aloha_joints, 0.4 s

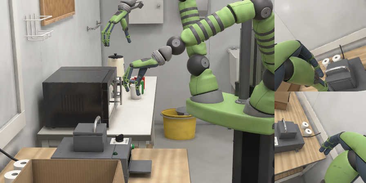R joints 6 -10 7 105 -21 48 3, 514 -347 489, 0 0 -100, 100 0 0, 118, tips 15 -28 141, 23 110 144, 6 110 144. L joints -17 30 4 97 -49 7 31, 720 -7 346, 27 -19 -94, -83 44 -33, 20, tips 16 -13 147, 15 -61 143, 6 -35 80. Torso joints 519. Camera 1889 1363 780, -64 -73 -24, -75 66 -2
[-0.305, 0.518, 0.076, 1.702, -0.861, 0.124, 0.535, 0.17, 0.016, -0.013, 0.147, 0.015, -0.061, 0.143, 0.006, -0.035, 0.080, 0.108, -0.172, 0.123, 1.831, -0.363, 0.845, 0.055, 1.00, 0.015, -0.028, 0.141, 0.023, 0.110, 0.144, 0.006, 0.110, 0.144, 0.519]

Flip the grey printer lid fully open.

[-0.059, 0.724, 0.354, 1.555, -0.947, 0.015, 0.344, 0.13, 0.015, -0.018, 0.147, 0.015, -0.059, 0.143, 0.007, -0.034, 0.078, 0.108, -0.172, 0.124, 1.831, -0.363, 0.846, 0.055, 1.00, 0.015, -0.028, 0.141, 0.023, 0.110, 0.144, 0.006, 0.110, 0.144, 0.519]
